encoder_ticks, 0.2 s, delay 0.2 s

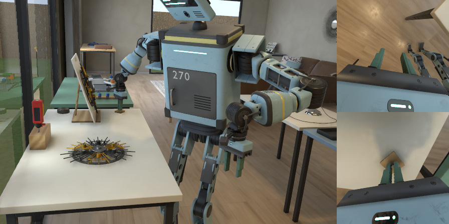R joints 92 140 -141 83 -65 35 -52, -184 -671 28, 2 -1 -100, -37 -93 0, 8. L joints 74 64 -79 106 74 -80 -159, 418 363 112, 0 1 -100, -36 -93 0, 45. Torso joints 497. Base. Camera 1413 693 598, -82 -50 -27, -53 84 5
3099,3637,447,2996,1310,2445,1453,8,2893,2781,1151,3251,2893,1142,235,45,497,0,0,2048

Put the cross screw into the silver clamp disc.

2935,3657,556,3180,1273,2417,1504,0,2894,2780,1151,3250,2893,1141,235,45,497,0,0,2048
